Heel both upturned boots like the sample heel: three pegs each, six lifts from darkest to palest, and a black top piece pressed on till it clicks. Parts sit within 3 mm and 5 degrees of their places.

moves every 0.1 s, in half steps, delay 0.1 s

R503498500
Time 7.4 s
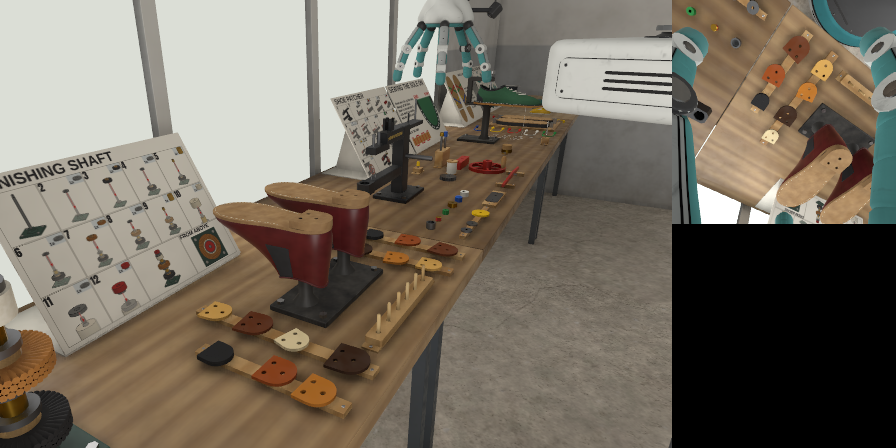C522 R557518498500600500424500435158t500410647i585472647m553573647r447573647l415472647e602392433

R503504500
R503518497e500518500
R503534497e501536499
R504540499e501544499
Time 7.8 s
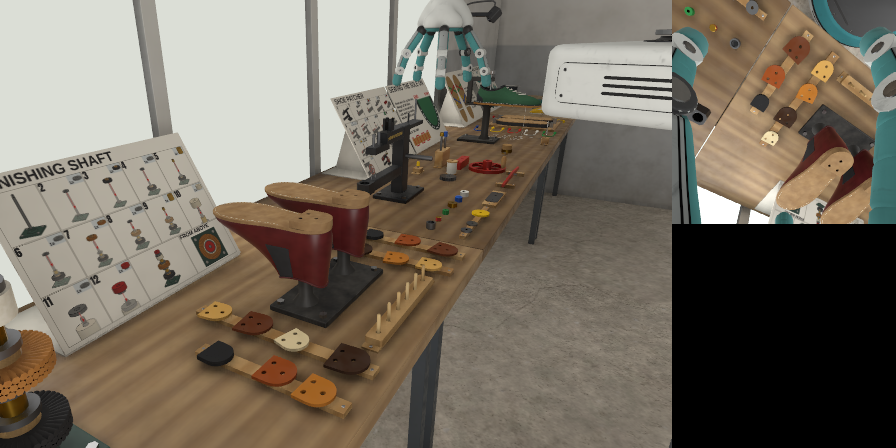C522 R557522498500600499424500435158t500410647i585472647m553573647r447573647l415472647e602394433

R503536500e503540497
R503524500e501528499
hold
hold
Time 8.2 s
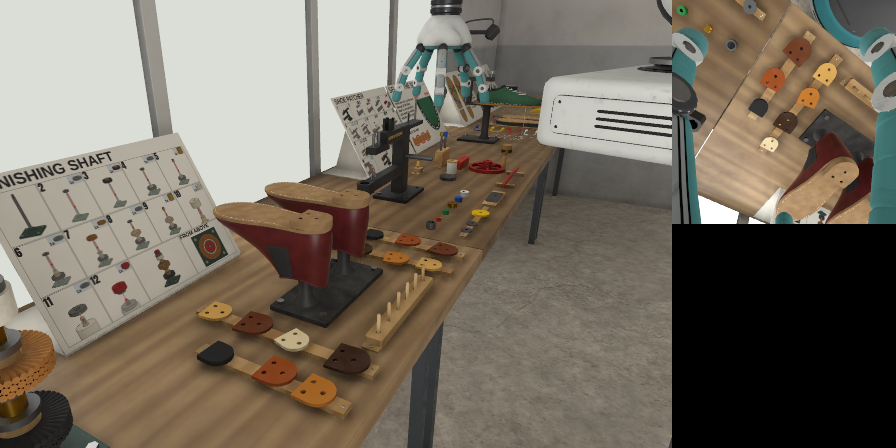C522 R557528498500600500424500435158t500410647i585472647m553573647r447573647l415472647e602402433

hold
hold
hold
R500512482500512500500t500503500i497501500m498498500r502498500l503501500
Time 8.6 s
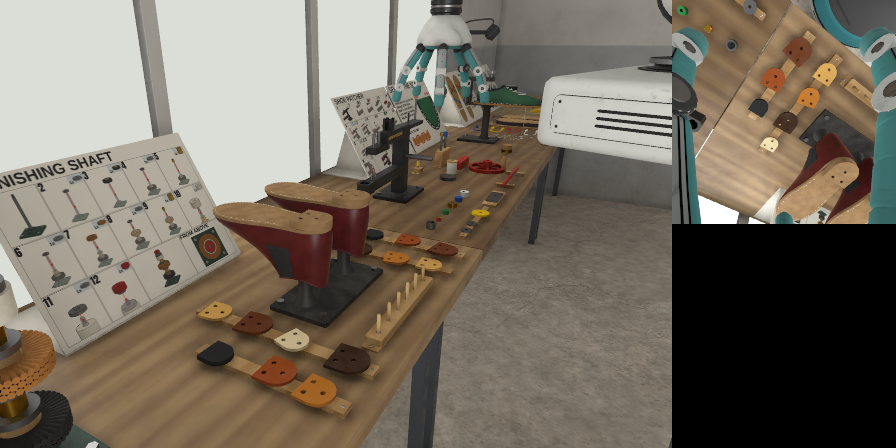C522 R557528498500600500424500435158t500410647i585472647m553573647r447573647l415472647e602402433

R495528461500524500500t500506500i494502500m496495500r504495500l506502500
R493538450501532501500t500509500i492503500m495493500r505493500l508503500
R492542446501536501500t500510500i491503500m495492500r505492500l509503500
R492544443500538500500t500509500i491503500m494492500r506492500l509503500
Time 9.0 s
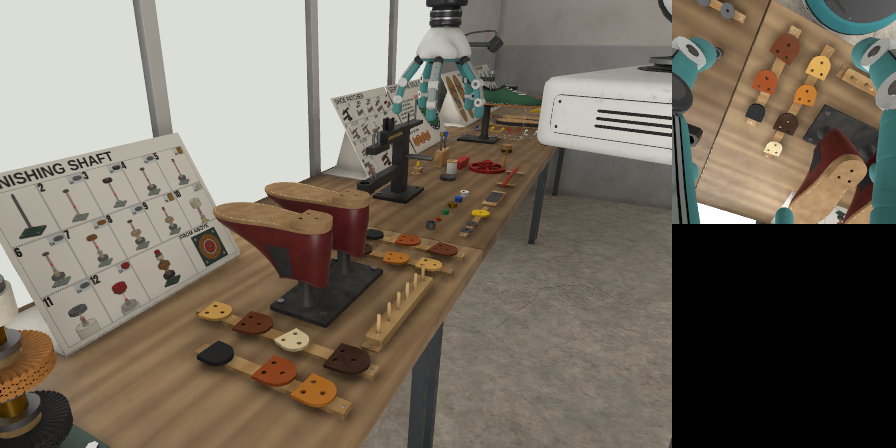C522 R555535490500600500413500450147t500418647i578475647m548566647r452566647l422475647e601402432

R492546443499538501500t500507500i490503500m494492500r506492500l510503500
R492544443499538501500t500505500i490503500m494491500r506491500l510503500
R492544443500538500500t500505500i490503500m494491500r506491500l510503500
R492544443501538501500t500506500i490503500m494491500r506491500l510503500
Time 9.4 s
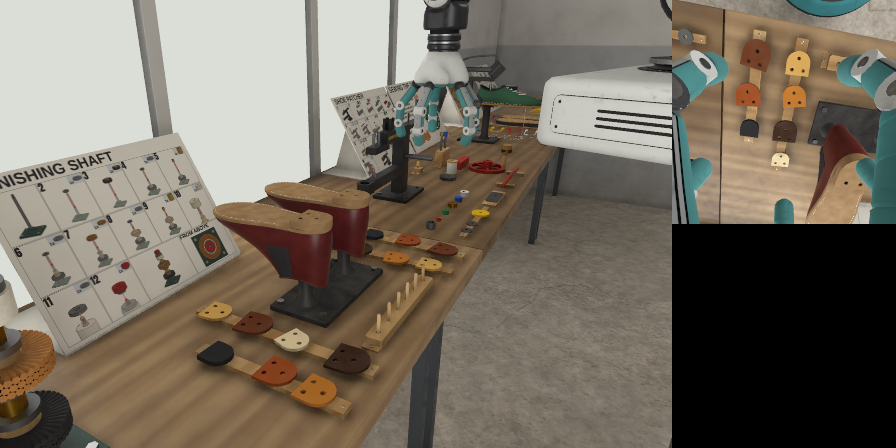C522 R552545478501600500403500477124t500428647i565479647m541556647r459556647l435479647e597403432

R492544443500538503500t500507500i490504500m493491500r507491500l510504500
R492544443499538501500t500508500i489504500m493491500r507491500l511504500
R490546444499538501500t500508500i489504500m493491500r507491500l511504500
R491546449499538501500t500509500i489503500m493491500r507491500l511503500
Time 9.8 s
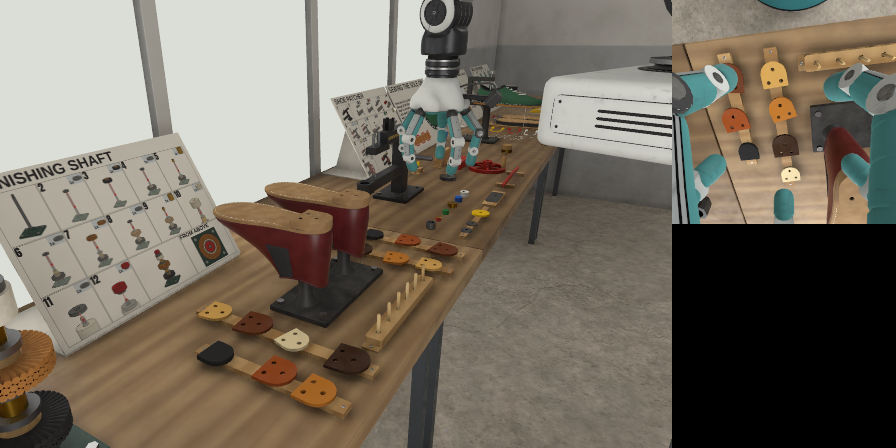C522 R550556465500600500400500506100t500437647i553483647m533545647r467545647l447483647e591405432

R493548453500536500500t500509500i489503500m493491500r507491500l511503500
R492550459500536500500t500509500i489503500m493491500r507491500l511503500
R492556464500534503500t500509500i489504500m493490500r507490500l511504500
R493570471500522503500t500510500i489504500m493490500r507490500l511504500
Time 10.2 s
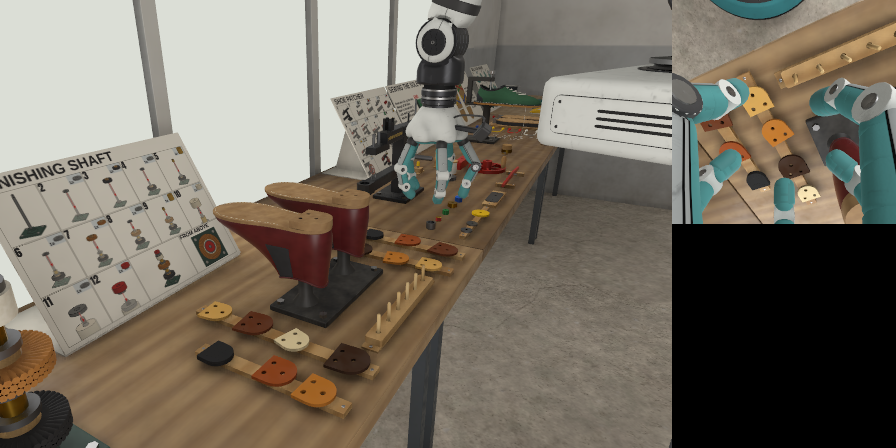C522 R547567455501600500406500534074t500448647i540487647m524534647r476534647l460487647e581410433

R491584478t500510499i489504499m493490499r507490499l511504499
R489596488t500511499i489504499m493491499r507491499l511504499
R489596499t500511500i489504500m494491500r507491500l511504500
R494576503t500511500i495501500m497496500r503496500l505501500
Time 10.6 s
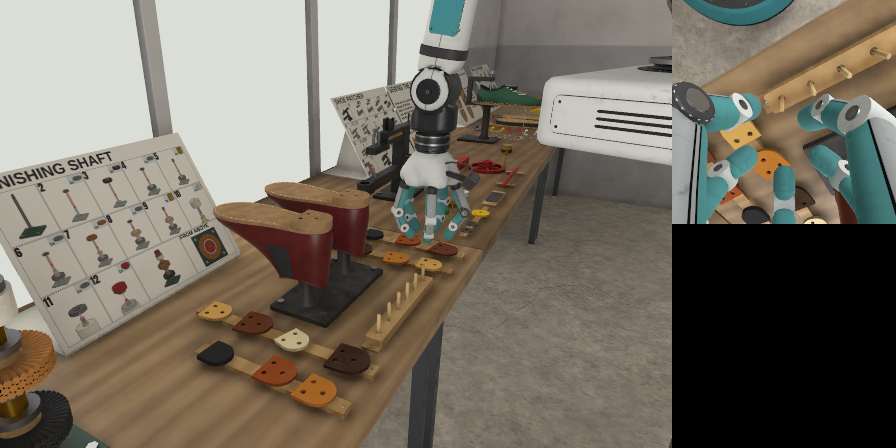C522 R544587452500600500408500540047t500462646i527492647m516523647r484522647l473492647e566422439

R497552503t500511500i495501500m497496500r503496500l505501500
R500524500t500511500
Rt500502499i495502498m497496498r503496498l505502498
R503498500t500509495i483506491m490486491r510486491l517506491
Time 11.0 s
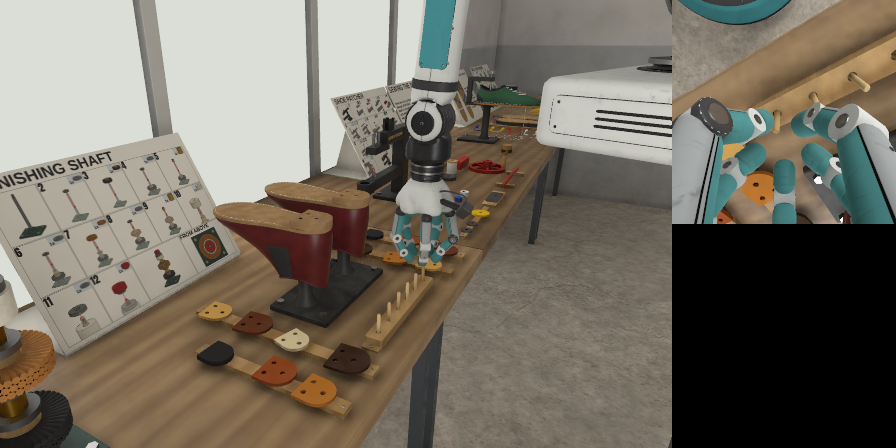C522 R543596452500600500408500540030t500475647i521493647m513518647r487518647l479493647e558433443

Rt500503500i499500500m500500501r499500500l501500500
Rt500503499i498501499m499498499r501498499l502501499
Rt500509496i489504494m493490493r507490494l511504494
R503496500t500499502i505498503m503504502r497504503l495498503
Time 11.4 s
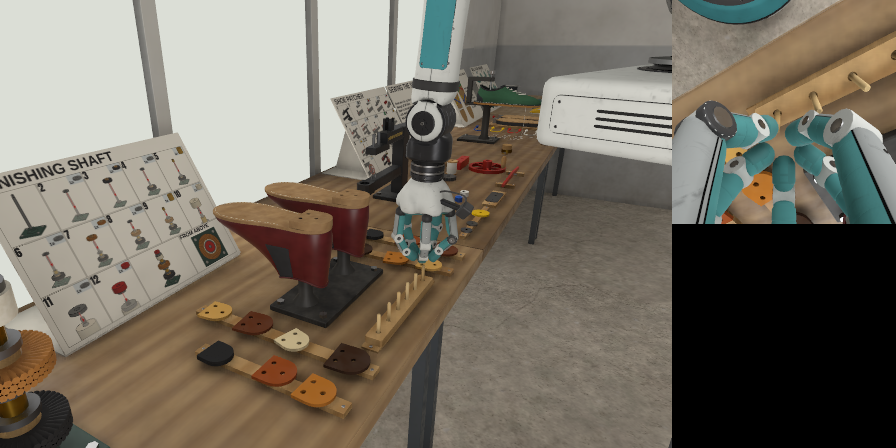C522 R543596452500600500408500540018t500480644i514495644m509512644r491512644l486495644e558433443

Rt500499501i502499501m501501501r499501501l498499501
Rt500495503i510498504m506508504r495508504l490498504
R503498500
Rm503504502r497504502
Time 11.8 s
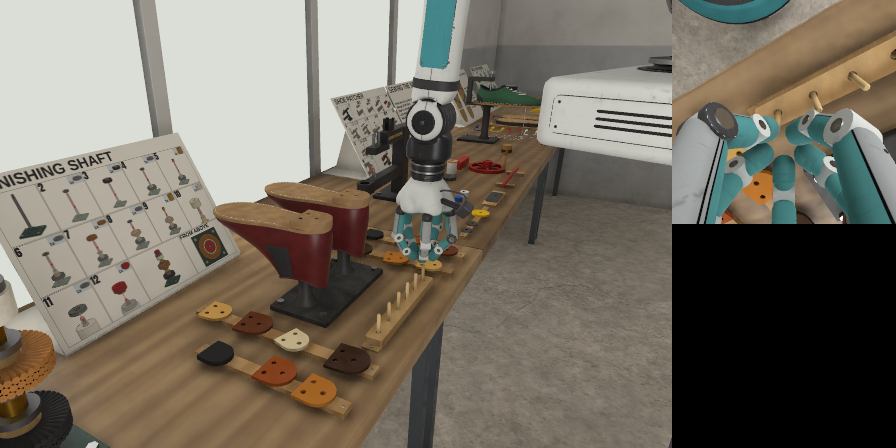C522 R543596452500600500408500540021t500479645i517495645m510514645r490514645l483495645e559433443

Rt500500501i502499501l498499501
R506510500t500502501i498500501m499498501r501498501l502500501
R513532502t500504500i496501500m498497500r503496500l504501500
R514536501t500505500i495501500m497496500l505501500
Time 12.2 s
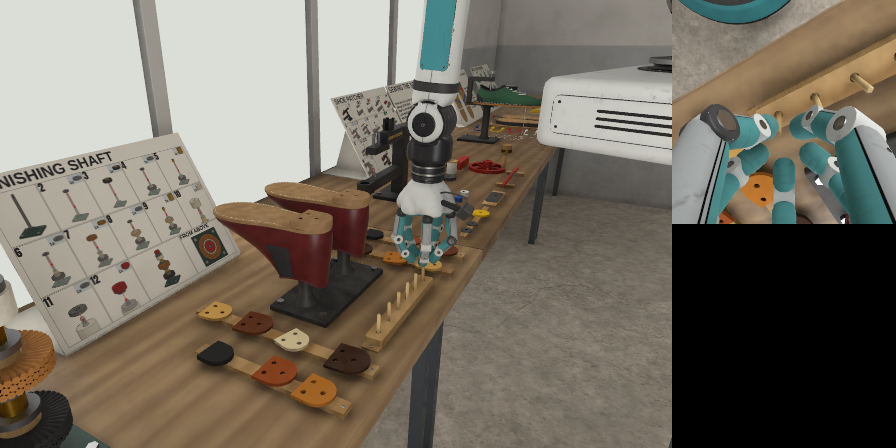C522 R544598452500600500408500540024t500480647i519494647m512516647r488516647l481494647e558434444

R508524500t500505500i495502500m497496500r503495500l505502500
Rt500505500i495502500m497496500r503496500l505502500
R503502500t500505500i495502500m497496500r503496500l505502500
Rt500505500i495502500m497496500r504495500l505502500
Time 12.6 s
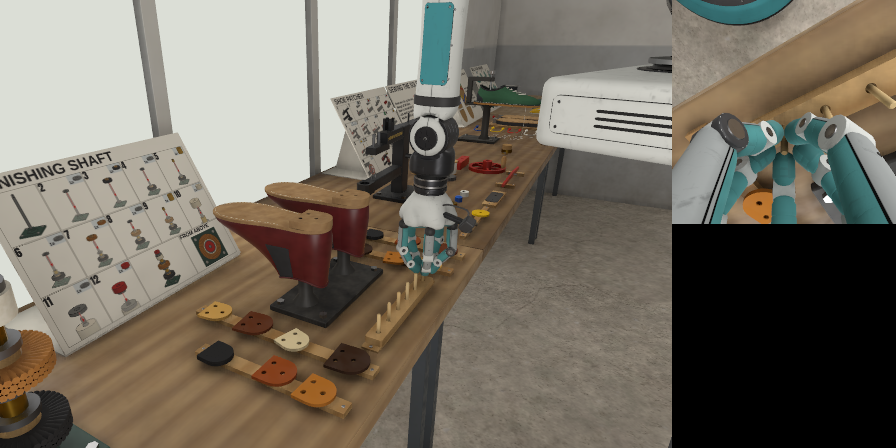C522 R545603453500600500408500540012t500486647i513496647m509512647r492511647l487496647e556439446

Rt500505500i495502500m497496500r503495500l505502500
Rt500506499i494502499m496495499r505494501l506502499
Rt500507499i492502501m495493501r505493501l508503501
Rt500503498i492503500m495493500r505493498l509503500
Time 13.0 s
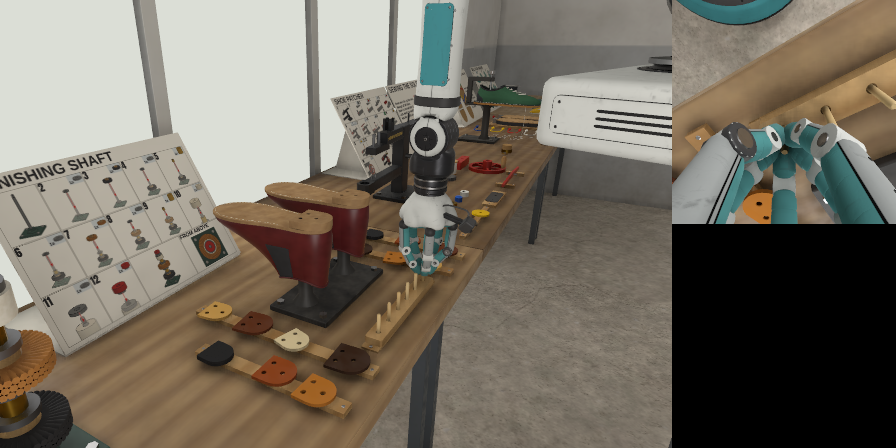C522 R545603453500600500408500540005t500490648i510497648m507509648r494509650l489497649e556439446

Rt500503498i495502496m497496496r504493494l506501496
R503488500i495502494m497496494l505501494
R503472500t500503498r503495495
R500450500
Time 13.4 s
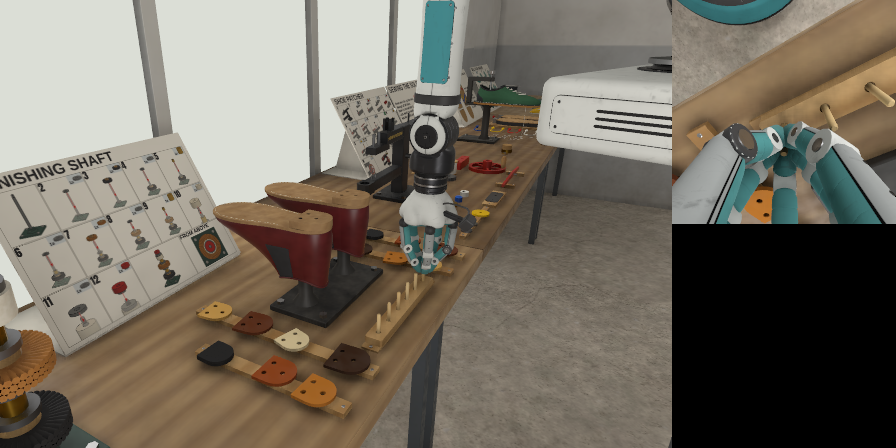C522 R545601453500600500408500540002t500491647i508497648m506507648r495508649l491497649e556438446

R496432504
R491416505
R490406507
R490400507
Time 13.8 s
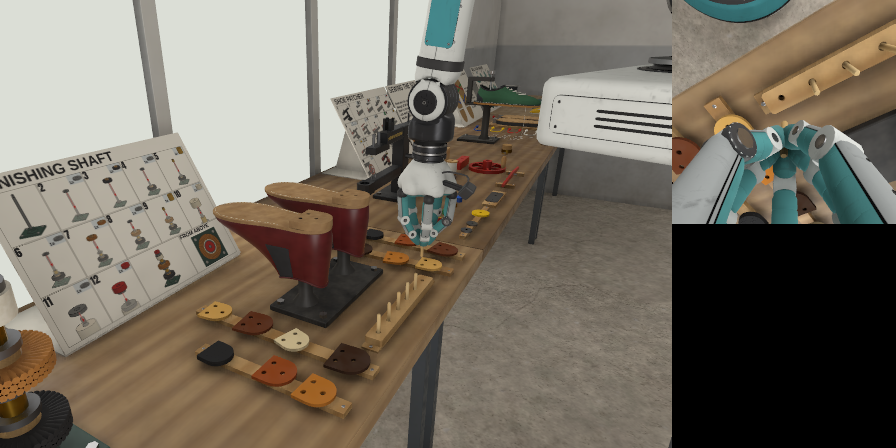C522 R543586453499600500408499540002t500491647i508497648m506507647r495508648l491497648e564426441

R490398509l504502498
R484402509
R471406513
R451422517
